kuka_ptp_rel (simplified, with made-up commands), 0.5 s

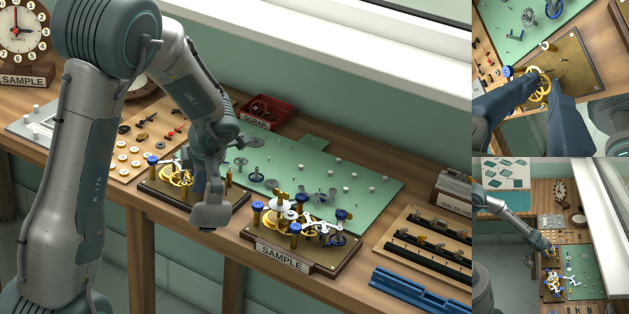R joints 11 15 125 46 24 -170, 537 -25 29, 40 22 -89, -78 -43 -46, 22. Torso joints 25. Base. Camera -617 -438 934, 79 24 -56, 32 -95 5

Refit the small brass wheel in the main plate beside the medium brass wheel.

PTP_REL {A1 -0.08, A2 0.80, A3 0.36, A4 2.02, A5 -0.83, A6 -2.13}
GRIP(14.3)
